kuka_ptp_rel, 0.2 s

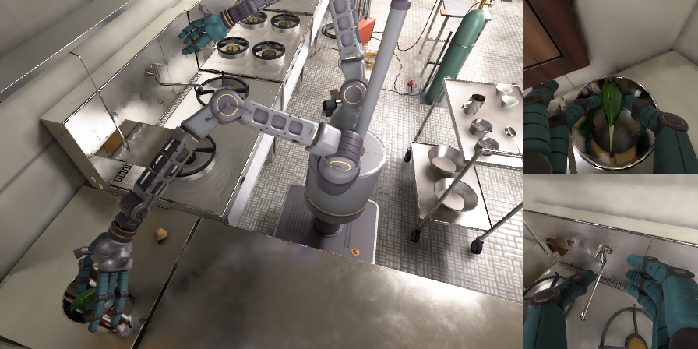R joints 4 17 -6 100 66 19 -7, 909 -257 1231, 82 33 -47, 38 -92 0, 70, tips 0 -50 232, 37 48 234, 0 48 234, -37 47 234. L joints -1 61 -74 77 44 11 91, 756 925 980, 30 75 -60, 90 -42 -8, 48, tips 0 43 232, 37 -124 233, 0 -34 234, -37 -124 232. Torso joints 16. Camera 84 1042 1995, 20 -60 -78, -95 -30 -2

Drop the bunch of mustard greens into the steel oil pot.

R: GRIP(69.9)
L: GRIP(34.8)
L: SET_thumb({thumb_x 0.0, thumb_y 6.3, thumb_z 1.5})
L: SET_middle({middle_x 0.0, middle_y -8.2, middle_z 1.9})
